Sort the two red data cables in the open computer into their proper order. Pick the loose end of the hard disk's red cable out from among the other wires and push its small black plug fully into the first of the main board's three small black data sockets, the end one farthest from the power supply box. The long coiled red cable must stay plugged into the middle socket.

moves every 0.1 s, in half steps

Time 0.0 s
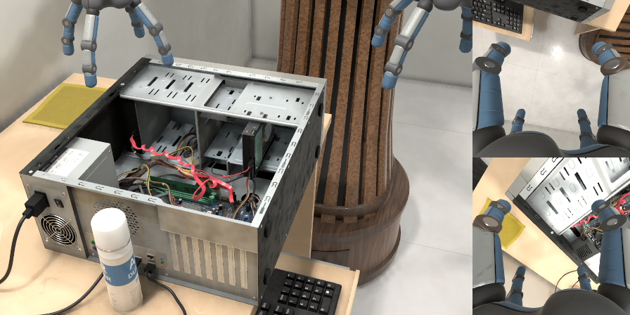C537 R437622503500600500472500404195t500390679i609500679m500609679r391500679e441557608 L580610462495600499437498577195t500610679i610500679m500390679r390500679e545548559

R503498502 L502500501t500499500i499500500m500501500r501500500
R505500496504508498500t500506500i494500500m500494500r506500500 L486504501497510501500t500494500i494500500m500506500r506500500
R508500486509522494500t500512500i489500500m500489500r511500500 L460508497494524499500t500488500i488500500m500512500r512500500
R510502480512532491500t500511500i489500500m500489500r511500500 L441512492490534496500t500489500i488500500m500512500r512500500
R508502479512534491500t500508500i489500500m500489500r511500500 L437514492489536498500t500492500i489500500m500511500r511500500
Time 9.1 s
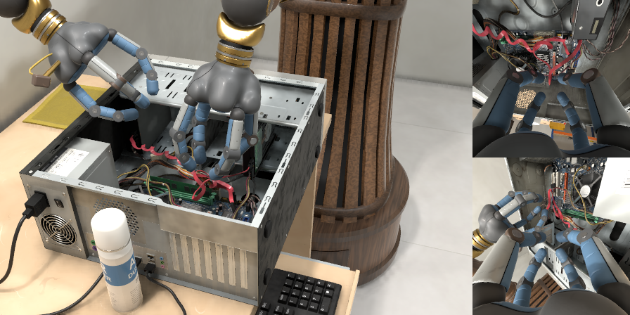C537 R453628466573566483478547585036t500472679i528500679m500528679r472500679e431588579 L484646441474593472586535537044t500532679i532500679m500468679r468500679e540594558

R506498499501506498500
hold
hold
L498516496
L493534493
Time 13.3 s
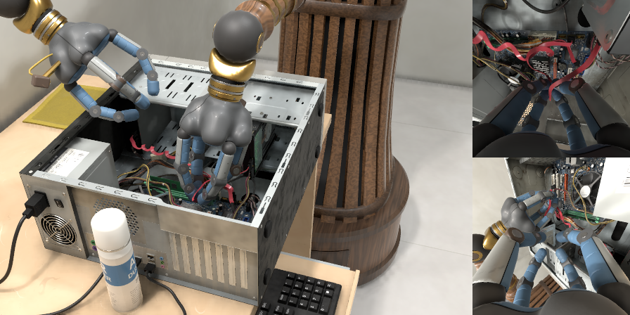C537 R453628465573565481481547586036t500472679i528500679m500528679r472500679e431588579 L480660438474593472586535537005t500513680i511499681m500488680r487499680e542594553

L510458506509484505500e483482501
L512454507511482509500e479480499
L512462507511480509500
L513474506514478508500
L514484504515476509500
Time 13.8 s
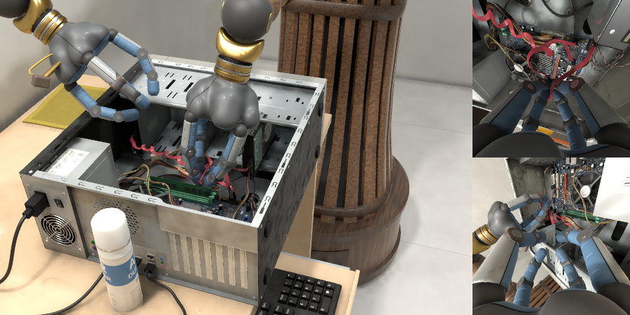C537 R453628465573565481481547586036t500472679i528500679m500528679r472500679e431589579 L483650440471593476575537554006t500513680i511499681m500488680r488499680e538591555

L515488502515474509500
L515490502516472508500
L515490502518470509500
L516490501519470512500
L516490501518470513500
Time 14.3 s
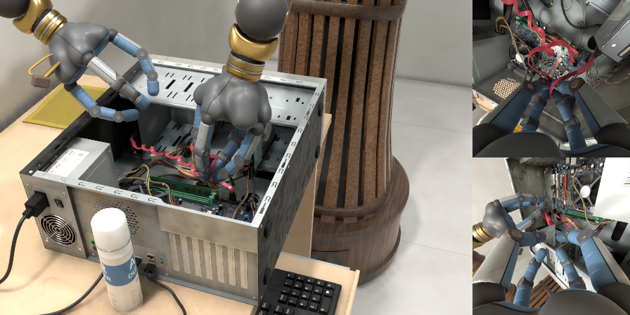C537 R453628465573565481481547586036t500472679i528500679m500528679r472500679e431589579 L486648440468593482554533577006t500513680i511500681m500488680r488499680e536588554

L518492502519468512500e486478492
L517494503517468510500e485478491
L514492504517470510500
L516492505517470510500
L516492505519470512500
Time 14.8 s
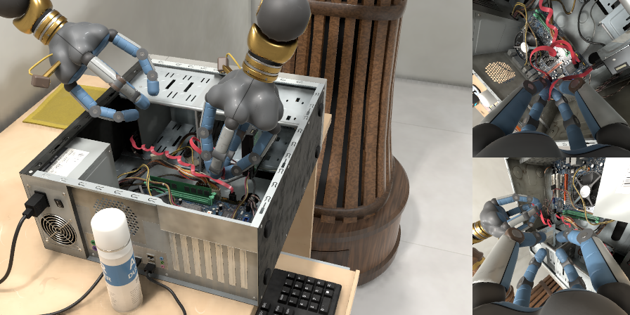C537 R453628465573565481481547586036t500472679i528500679m500528679r472500679e431589579 L490647440462591486526525593006t500513680i511500681m501488680r489499680e533584554

L517492506519470512500
L517492506517470510500
L516494508517470510500
L515494509517472510500
L517492510517472510500e486480496
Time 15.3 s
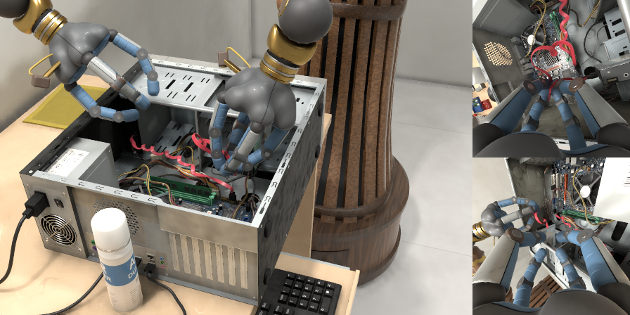C537 R453628465573565481481547586036t500472679i528500679m500528679r472500679e431589579 L493646441455589488497511599006t500514680i511500681m501488680r489500680e531582554

L517492510519470512500
L519492512519470512500
L519492512519470512500
L518492513519470512500
L518492513517472510500
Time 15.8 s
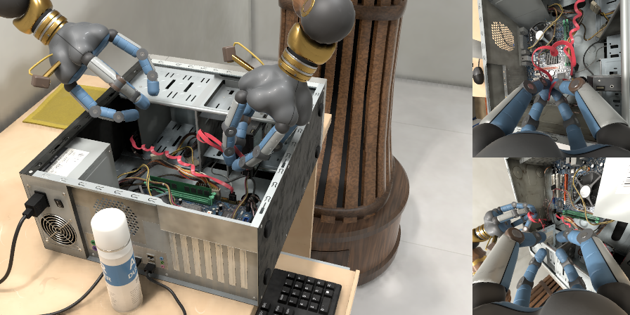C537 R453628465573565481481547586036t500472679i528500679m500528679r472500679e431589579 L497645443449585488471496596006t500513680i511500681m501488680r489500679e527578557

L518492513517472510500
L515494514517472510500
L510494511512482507500
hold
hold
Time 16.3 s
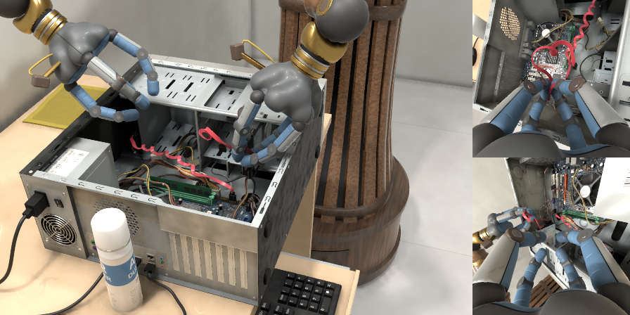C537 R453628465573565481481547586036t500472679i528500679m500528679r472500679e431589579 L501644446445583487452482586006t500513680i511500681m501488680r489500679e525576559

hold
R520524503513494498500
R536552503524490496500
R545558499525488497500
R543550498523490497500 L502496501
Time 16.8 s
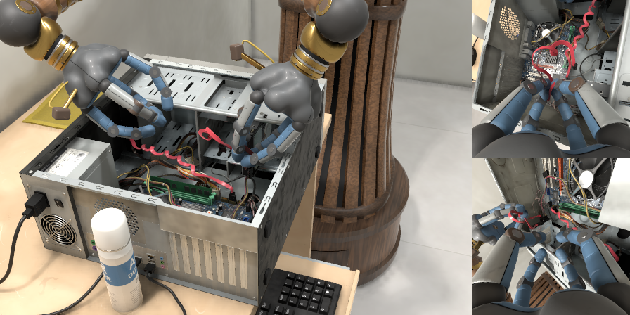C537 R460638466576565497475534591036t500472679i528500679m500528679r472500679e434586571 L501644446445583487452482586006t500513680i511500681m501488680r489500679e525576558

R544540497520490498500
R545530495517492499500
R549522493515494498500
R550516488513496498500
R551510486510496499500
